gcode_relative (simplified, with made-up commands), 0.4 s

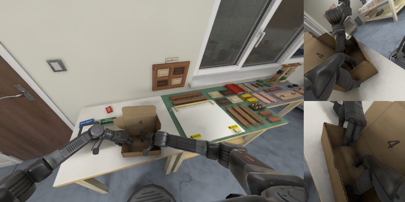R 391 -29 17, 1 0 -100, 81 59 1, 65, tips 16 6 124, 24 85 125, 6 87 125, -10 40 66, -21 39 60. L 395 107 43, 3 -19 -98, 8 98 -19, 40, tips 15 -19 124, 24 -74 125, 6 -74 125, -10 -41 59, -22 -39 59. Base. Camera 67 -13 708, 74 -11 -67, -15 -99 0

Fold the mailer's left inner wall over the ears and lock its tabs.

T1 G91 G1 X0.0 Y0.3 Z0.0 A0.0 B0.0 C0.0 S62.1
T1 M100 (thumb) -1.1 1.6 0.8
T1 M100 (middle) 0.8 -3.2 0.9
T2 G91 G1 X0.8 Y0.4 Z10.0 A1.7 B-0.2 C0.2 S35.8
T2 M100 (thumb) -0.1 1.5 0.0
T2 M100 (index) 0.0 4.9 0.0
T2 M100 (middle) 0.0 4.8 0.1
T2 M100 (ring) 0.8 1.9 -4.0
